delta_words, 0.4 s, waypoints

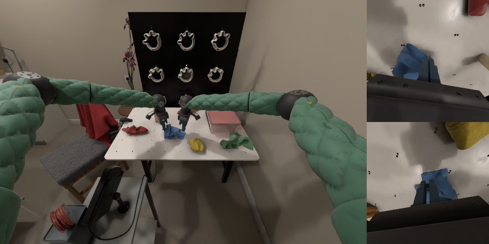R 4 587 706, -8 100 2, -25 0 -97, 8. L -134 584 716, 8 100 3, -35 0 93, 2. Base. Head 2 36. Camera 638, 0 60 80, 100 0 0

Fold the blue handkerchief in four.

R right 2 down 24 away 4 tipaway 0 open 21 L down 1 open 1 B500500500 E500500
